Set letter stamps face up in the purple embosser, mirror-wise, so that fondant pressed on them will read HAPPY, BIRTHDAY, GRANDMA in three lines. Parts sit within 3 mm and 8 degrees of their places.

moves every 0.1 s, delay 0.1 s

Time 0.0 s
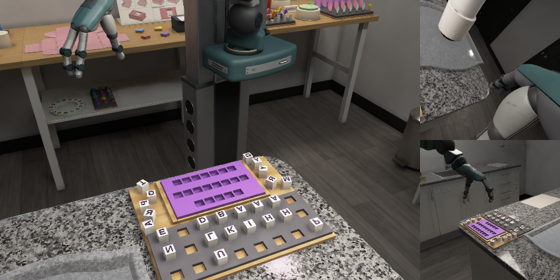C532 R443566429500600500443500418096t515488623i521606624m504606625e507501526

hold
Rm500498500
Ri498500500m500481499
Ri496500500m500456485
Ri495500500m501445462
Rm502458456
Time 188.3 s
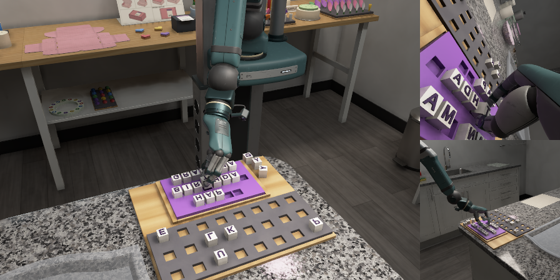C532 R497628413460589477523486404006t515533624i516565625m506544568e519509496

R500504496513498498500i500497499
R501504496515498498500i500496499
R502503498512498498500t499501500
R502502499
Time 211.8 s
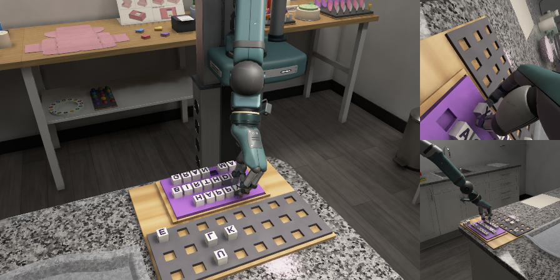C532 R516630407465594499538514409006t515533625i515564626m507544568e526511492

Rt500495500i500505500
Rt500492500i500506500m500500502
Rt500495500i500506500
Rm500500502
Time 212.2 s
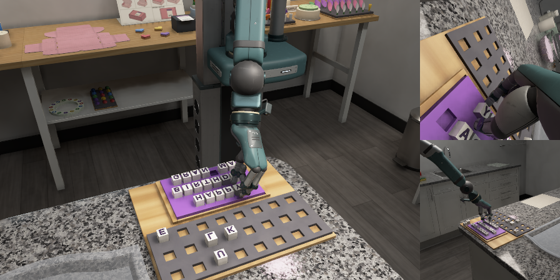C532 R516630407465594499538514409014t515526625i515568626m507543570e526511492

Ri500503499m500500502
Rm499500502
Rm499500502
R500499500i500498500
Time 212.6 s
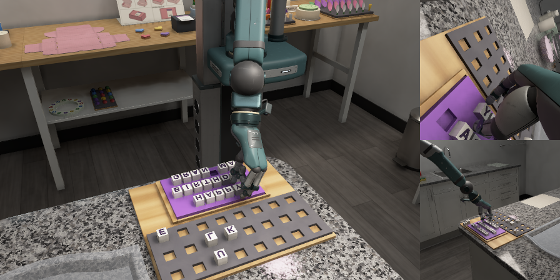C532 R516630407465594499538514409017t515525625i515572625m506543573e526511492

R500497500i500496501m500500501
R500490500
R501484501
R504485507500503498500
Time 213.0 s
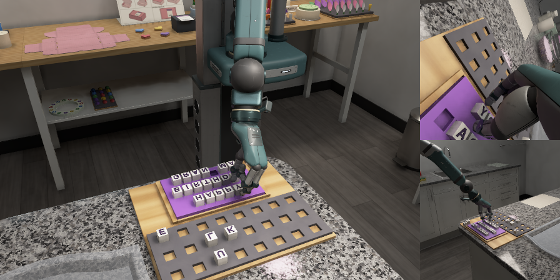C532 R516627407465594499538514409016t515525625i516569626m506543574e526510493

R507490516501507495500
R512495527501512491500
R515496534501515489500
R517499538501516488500
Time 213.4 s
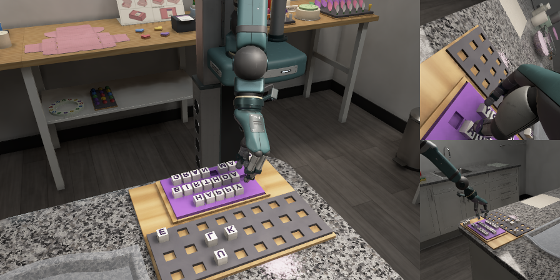C532 R520624415473596503528511405015t515525625i516568626m506543574e527506499

R517503537502515489500
R514506531502513491500
R510506522501510493500
R506503512501506496500
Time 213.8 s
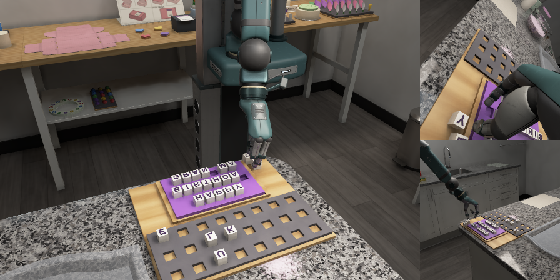C532 R527625429489599509511510401015t515525625i516568626m506543574e528501507

hold
hold
hold
R504501505500498501500
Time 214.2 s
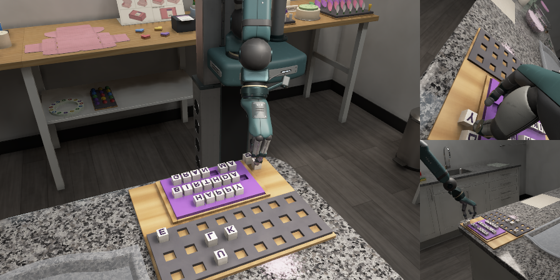C532 R528625431491599510507510401015t515525625i516568626m506543574e529500508

R508503510500496501500
R507508509
R503512503
R500513500
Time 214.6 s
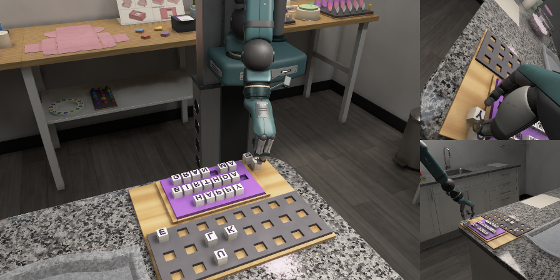C532 R530628434490599509511510401015t515525625i516568626m506543574e530500508

R500511500t501507500i500494500
hold
Ri500494500
R500501500t500506500i500494500
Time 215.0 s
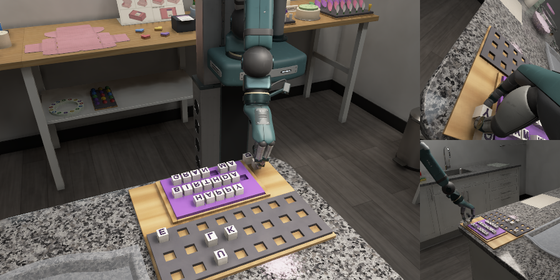C532 R530631434490599510511511401008t515530625i516564626m506543574e529502505

Rt500504499i500496499
R500500500t500505498i500495498m500500498
R500499500m500500497
R500494500
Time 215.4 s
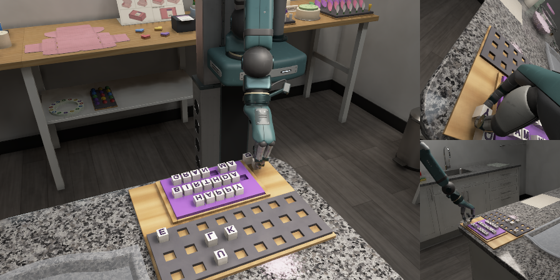C532 R530631434490599510511511401006t515531625i515562626m506544573e530502505

R500488500m500500497
R500481500
R500477499500501499500
R498483498503506497500
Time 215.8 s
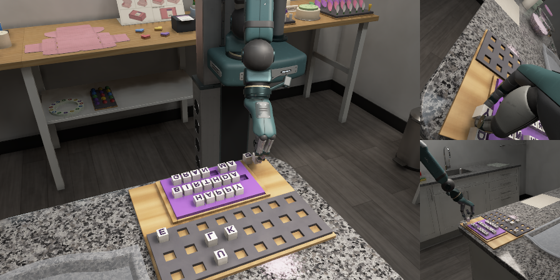C532 R530626434490599509511511401006t515531624i515562625m506544570e530500509

R496492497506512494500m500500498
R494498495508518491500
R494499494510523489500
R492499493511527489500
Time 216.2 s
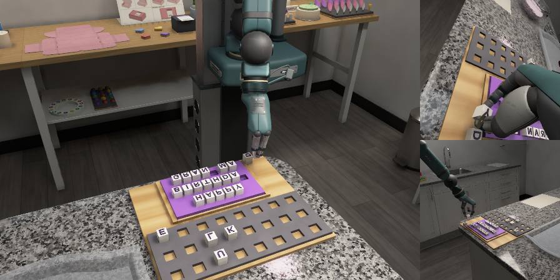C532 R529622433502598518493519402006t515531624i515562625m506544568e529499511

R491498493512530489500
R491499494513531489500
R492499494513531491500
R492500494512531492500
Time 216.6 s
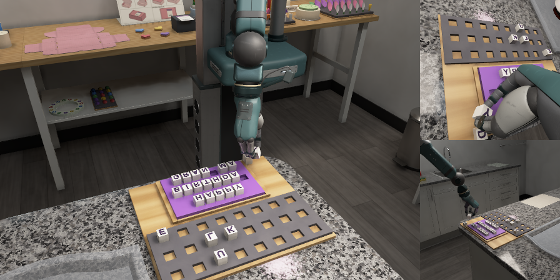C532 R527622430528592529459539417006t515531624i515562625m506544568e527502506

R492500495512531493500
R492500496513532494500
R493500496513531496500
R494500495513531497500
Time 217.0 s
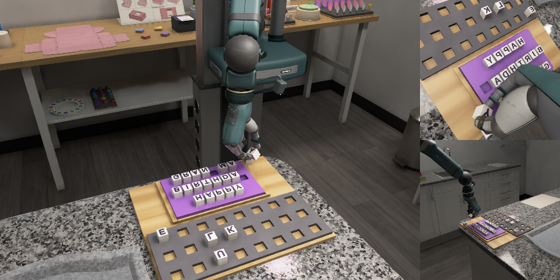C532 R525621428549583527433556451006t515531624i515562625m506544568e525505500

R495500496513531498500
R495500496514531500500
R495500496514530501500
R496501496514529503500
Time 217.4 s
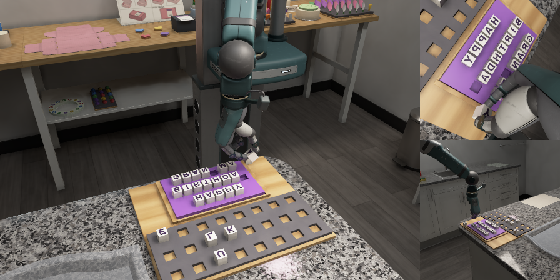C532 R523621426561577518422562494006t515531624i515562625m506544568e523509494

R496501496514529504500
R497500496514528505500
R497500495514528507500
R497500495515527508500
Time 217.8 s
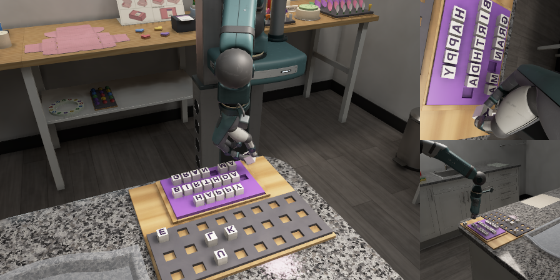C532 R521621424561578508425555538006t515531624i515562625m506544568e522515488

R497501495515527509500
R498501495515526511500
R498501495515525512500
R499501494515524513500
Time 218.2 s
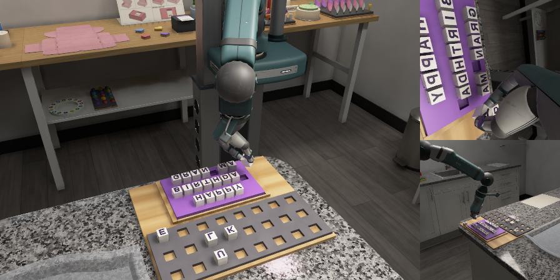C532 R520621422552585503441533573006t515531624i515562625m506544568e522523481

R498502494515523514500
R499502494515521515500
R498502494514519515500
R499502495511515513500
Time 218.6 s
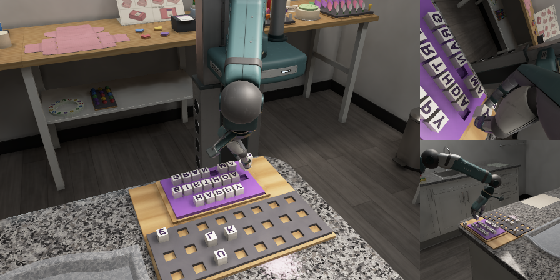C532 R519622420536593508463506593006t515531624i515562625m506544568e523534473

R499502496508511510500
R499501498505506506500t499504499
hold
hold
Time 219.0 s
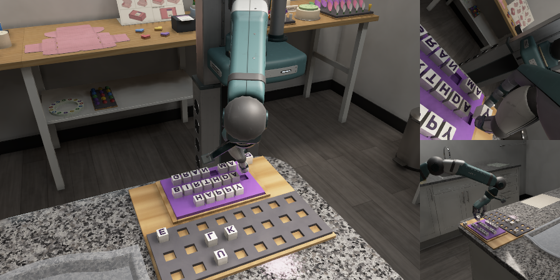C532 R518623419526596514477492597006t515531624i515562625m506544568e523544468

hold
R500507500500499499500
R499514499501498498500
R499514499501498498500
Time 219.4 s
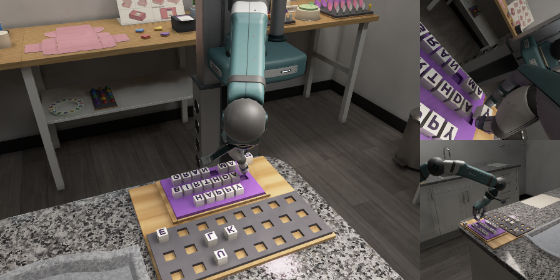C532 R518625419527595514476492597006t515531624i515562625m506544568e523544468

R499509500
R500504499
R500503499499500500500
R500503500496501501500
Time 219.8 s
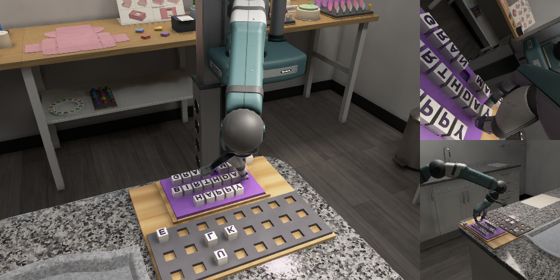C532 R518628418528595515475492596006t515532624i515562625m506544568e523548467

R501503502494501502500
R501503503493501502500
R502503503494501502500
R503502503494501502500
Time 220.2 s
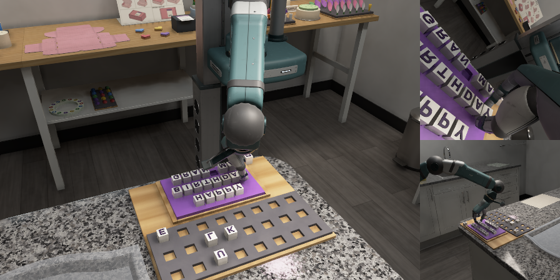C532 R518629419526596507476499597006t515532624i515563625m506544568e523543469

R504502503494501502500
R503501502495501501500
R501500501
R500500500500500500500
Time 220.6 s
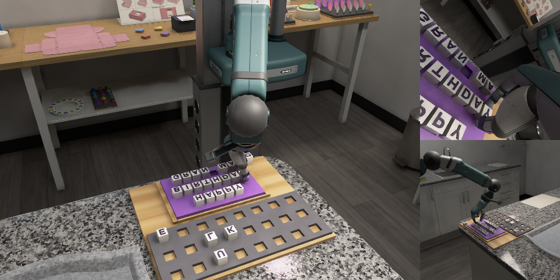C532 R519630419524597500477506597006t515532624i515562625m506544568e524537471

hold
R500500500
Rt500503499i501496499
Rt500501500i500499500
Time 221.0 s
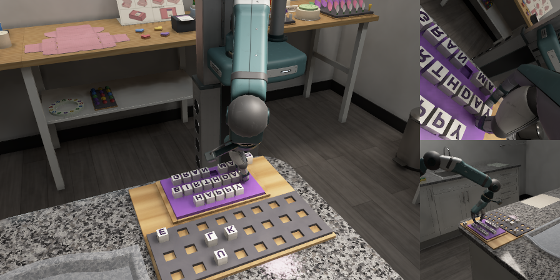C532 R519630419524597500477505597006t515532624i515562625m506544568e524537471

Rt500499500i500501500
Rt500497500i500503500
Rt500495500i500505500
hold
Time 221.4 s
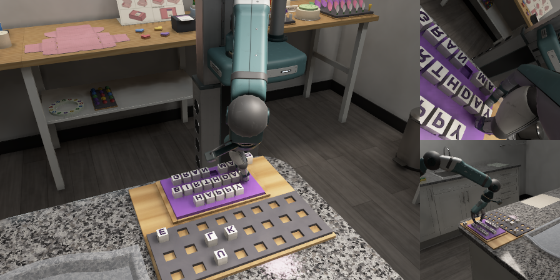C532 R519630419524597500477505597009t514530624i515564626m506544568e524536471

Rm500500502
hold
Rm500500502
Rm500500502
R500499500
hold
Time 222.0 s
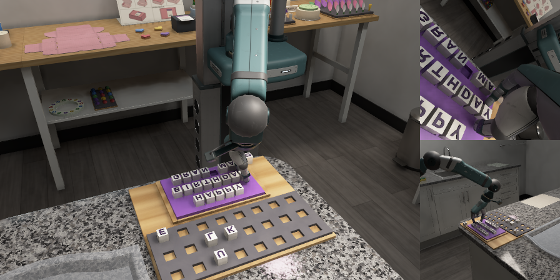C532 R519630419524597500477505597014t514526624i515568626m506544570e524537471

R500497500m500500501
R500491500t501500500m500500502
R500485502499500500500m500500502
R502485511495500501500m500500502
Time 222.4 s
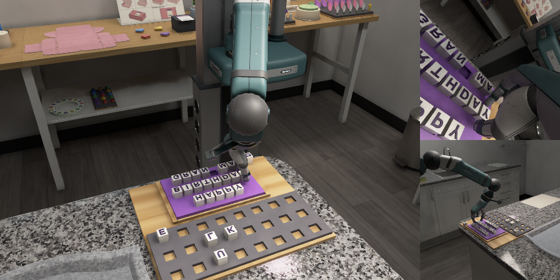C532 R519629419524597500477505597015t514526624i515568626m506543572e524536472

R505489522490500501500
R509493536483499502500m500500501
R511496546479499502500
R510499544481499502500
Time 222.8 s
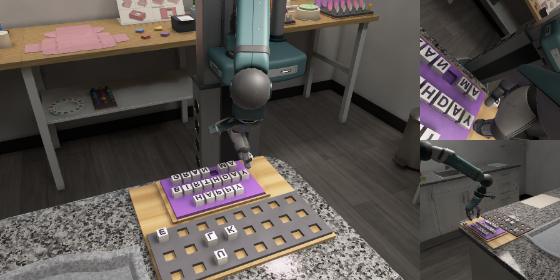C532 R521624427522597487477518595015t515526624i515568626m506543573e526520483

R507502533486499501500
R504503517
R502502506498500500500
hold
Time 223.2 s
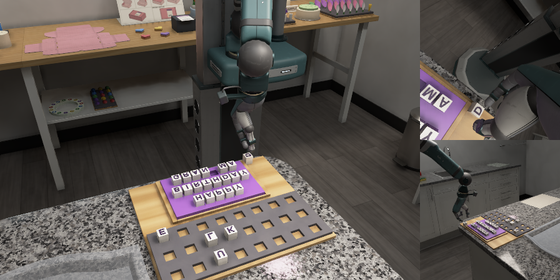C532 R524624440521592467475538589014t515526624i515568626m506543574e528506499

hold
R499509500
R499518500501499500500
R500520500
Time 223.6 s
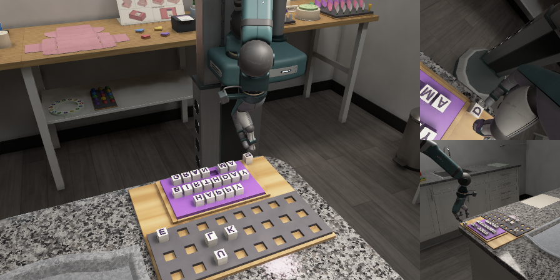C532 R524625440521592467475538589014t515526624i515568626m506543574e528506498

R500515500t500505500i500494500
R500508501
Rt500505500i500494500
Rt500499500i500495500
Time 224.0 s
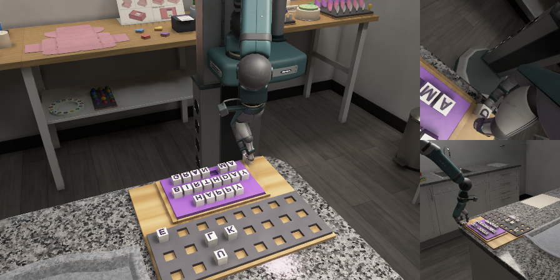C532 R524632440521592468475537589010t515529625i515564626m506543574e527509495

Rt500504499i500495499m500500499
Rm500500497
R500499499t501508498i501495498
R500494500t501507499m500500497
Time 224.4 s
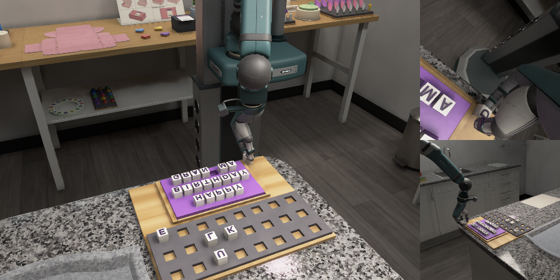C532 R524632440521592467475537589008t515529625i515562626m506543572e527509495

R500488500t500506499m500500497
R500481500i501494499
R500477500499499500500
R500484500498494498500
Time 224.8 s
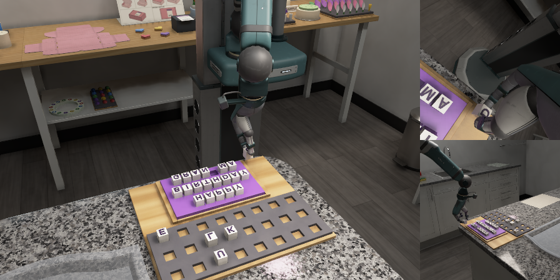C532 R524626440521592467474538589008t515530625i516563626m507544569e528507497

R500492501497487497500
R501497500495480495500
R501498500493475494500
R501498500492471494500
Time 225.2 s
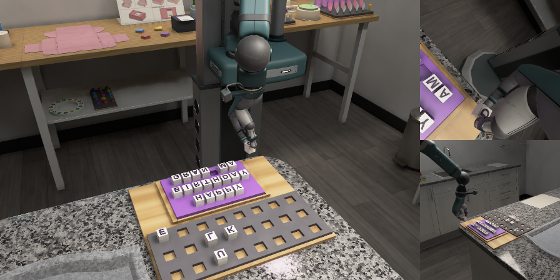C532 R525623440533589468459544580008t515530625i516562626m507543569e527504501

R501498499492468495500
R502499499492467495500
R503500499492466496500
R503500498491465497500
